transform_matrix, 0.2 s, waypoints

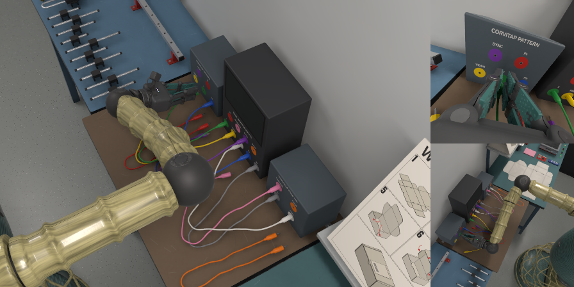R 808 201 64, 95 -2 -31, -2 -100 -1, 11. Camera 367 -743 1333, 27 48 -83, 87 -49 0
matrix: 0.307 -0.018 0.952 0.808 -0.011 -1.000 -0.015 0.201 0.952 -0.006 -0.307 0.064; gripper: 0.011

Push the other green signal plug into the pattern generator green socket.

matrix: 0.305 -0.005 0.952 0.817 -0.007 -1.000 -0.003 0.201 0.952 -0.005 -0.305 0.064; gripper: 0.000
